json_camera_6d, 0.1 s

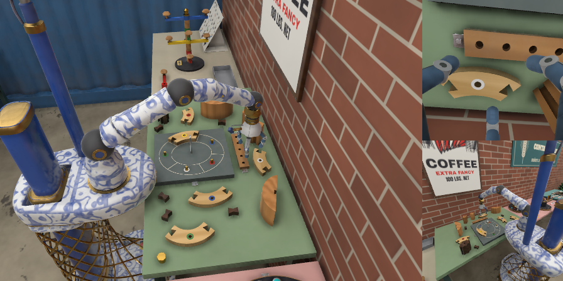R 171 30 1431, 1 75 66, 31 -63 71, 89, tips 0 -53 147, 46 26 147, -45 26 147. Base. Camera 1068, -2 -74 -67
{"arm": {"position": [0.171, 0.030, 1.431], "rotation": [-0.952, -0.196, 0.237, 0.307, -0.632, 0.711], "gripper": 0.089, "thumb": [0.000, -0.053, 0.147], "index": [0.046, 0.026, 0.147], "middle": [-0.045, 0.026, 0.147]}, "base": [0.000, 0.000, 0.000]}

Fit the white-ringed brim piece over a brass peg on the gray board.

{"arm": {"position": [0.205, 0.051, 1.430], "rotation": [-0.923, -0.244, 0.297, 0.384, -0.620, 0.684], "gripper": 0.089, "thumb": [0.000, -0.052, 0.147], "index": [0.046, 0.026, 0.147], "middle": [-0.045, 0.026, 0.147]}, "base": [0.000, 0.000, 0.000]}
